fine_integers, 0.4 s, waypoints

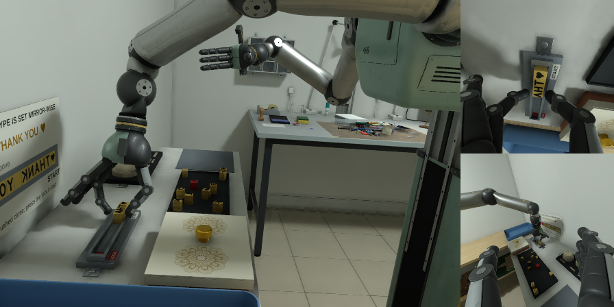R 454 -292 1124, 47 88 -7, 87 -47 -12, 126, tips 0 -75 145, 23 74 147, 0 74 147, -23 74 147. L 650 155 842, 8 32 -95, -100 0 -8, 24, tips 0 22 145, 23 -90 139, 0 -20 146, -23 -93 137. Base. Camera 474 819 1152, -5 -96 -27, -100 3 7
45440,-29231,112391,-16525,-8580,-14315,12610,0,-7531,14509,2303,7363,14674,0,7363,14674,-2303,7363,14674,65047,15469,84238,-20240,20033,2441,2439,0,2164,14459,2303,-9031,13862,0,-2045,14630,-2303,-9294,13709,0,0,0

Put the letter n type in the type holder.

45444,-29227,112387,-16527,-8595,-14326,12610,0,-7528,14510,2303,7360,14675,0,7360,14675,-2303,7360,14675,63330,14356,86549,-20528,21062,1420,2541,0,2222,14457,2303,-10221,12942,0,-2048,14662,-2303,-10045,13022,0,5,-1
